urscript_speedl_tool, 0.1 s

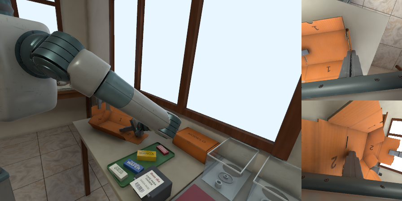R -174 541 932, -82 43 38, -39 -90 18, 0. L -370 414 1032, -3 100 2, -89 -3 45, 2. Base. Camera 556, 2 31 95, 100 -7 0

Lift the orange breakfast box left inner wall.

speedl(in_tool([-0.001, -0.004, -0.005, 0.00, 0.00, 0.00]), a=5) # right
rq_move(255) # right
speedl(in_tool([-0.002, 0.049, 0.005, 0.17, 0.03, 0.00]), a=5) # left
rq_move(255) # left
set_base([0.000, 0.002, 0.01])
